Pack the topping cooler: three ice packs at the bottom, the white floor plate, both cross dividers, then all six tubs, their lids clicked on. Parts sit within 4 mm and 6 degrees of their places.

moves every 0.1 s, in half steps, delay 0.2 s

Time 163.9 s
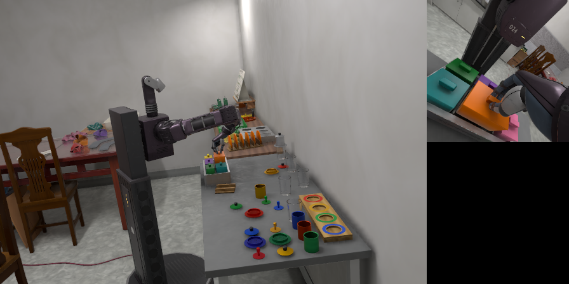C515 R491653767496600496400496505007t512529605i520548606m505549605r492537547l482535543e508589709

R498526500
R498516500
hold
hold
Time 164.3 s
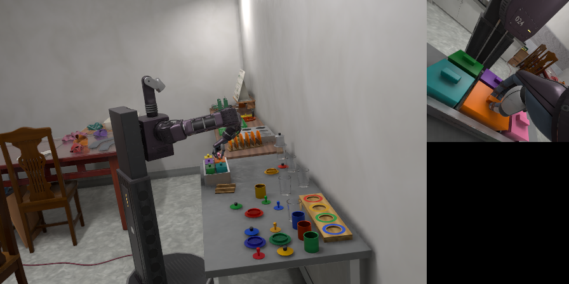C515 R492660767496600496400496505007t512529605i520548606m505549605r492537547l482535543e509592710

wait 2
Rt501508498i499496499m500497499
R496498500t500499500i500499500m500499500
Rt500498500i500502500m500502500
R498496502t500500499i500501500m500501500
R498482502t500499500i500503500m500503500
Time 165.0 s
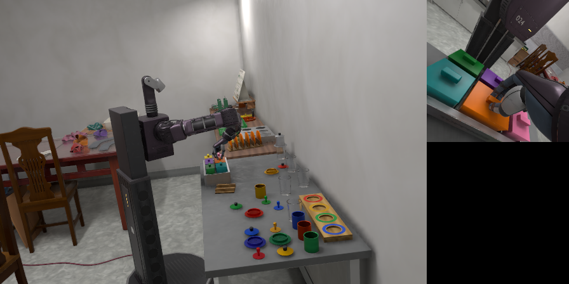C515 R491660767496600496400496505009t512527605i520548606m505550605r492537547l482535543e509593710

R498464502t500496500i500504500m500504500
R498442500t501484500i499515499m500516500r500498502l500500502
R498424500t501480500i500521499m500520500r500499502l500499503e491460487
R498418502i500519499r500498505l500498505e489454489
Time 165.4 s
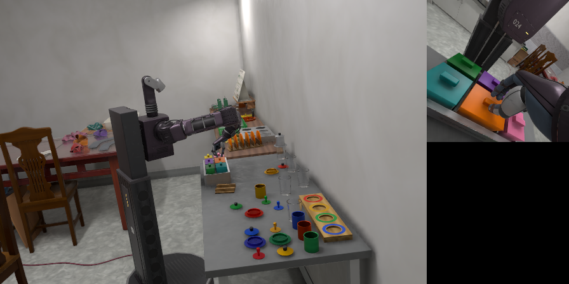C515 R491655767496600496400496506016t512524605i520552606m505554605r492536547l482535543e509591710

R498426502r500499503l500499503e487454493
R498442502500500500500m500503500l500500503e486456497
R498456502i500501500r500499503e486456501
R498474502e490468503
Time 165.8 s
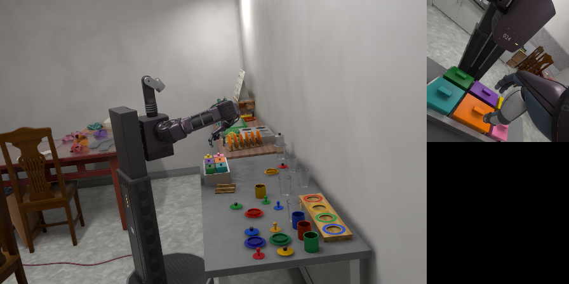C515 R491640767496600496400496506054t513506605i520573605m505572605r492534551l482533547e507583708

R498486502l501500501e494484502
Rr500500502l501499501e496492500
R498498500
hold
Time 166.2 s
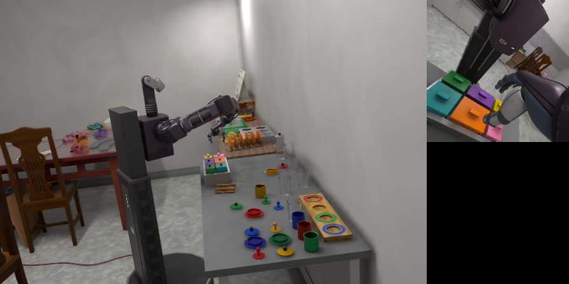C515 R491635767496600496400496506055t513505605i520573605m505573605r492533554l482533549e505576708

hold
hold
hold
hold
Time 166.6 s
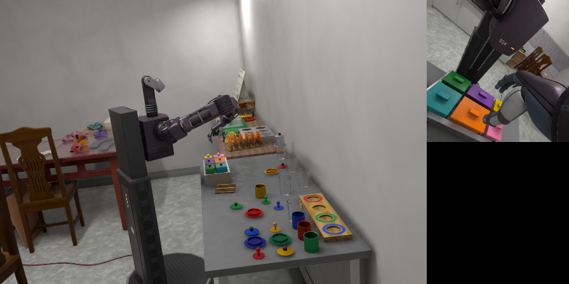C515 R491635767496600496400496506055t513505605i520573605m505573605r492533555l482532550e504576708

hold
hold
hold
hold
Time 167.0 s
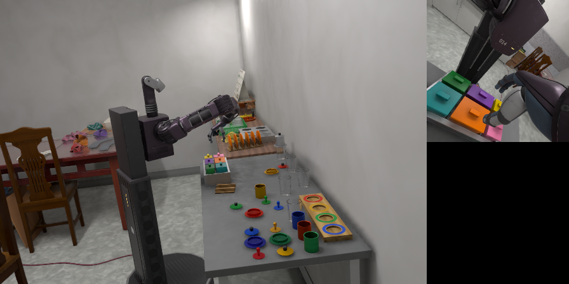C515 R491635767496600496400496506055t513505605i520573605m505573605r492533555l482532550e504576708

done
